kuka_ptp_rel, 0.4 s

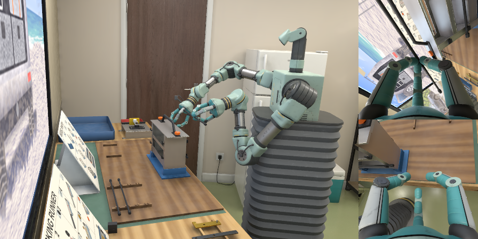R joints 104 48 -131 96 108 -16 136, 620 -217 165, 50 50 -71, 6 -84 -54, 38, tips 0 -27 146, 23 14 146, -24 14 146. L joints 28 -8 -41 135 3 -144 81, 489 118 288, 86 39 -34, -30 -15 -94, 2, tips 0 12 147, 6 -5 146, -6 -5 146. Torso joints 452. Base. Camera 418 1550 611, 10 -97 -23, -99 -11 4

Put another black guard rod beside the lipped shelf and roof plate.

R: PTP_REL {A1 0.16, A2 -0.03, A3 -0.17, A4 0.11, A5 -0.17, A6 0.08, A7 0.22}
R: GRIP(38.4)
L: PTP_REL {A1 0.68, A2 0.78, A3 -6.31, A4 -15.34, A5 -3.79, A6 8.53, A7 10.55}
L: GRIP(0.0)
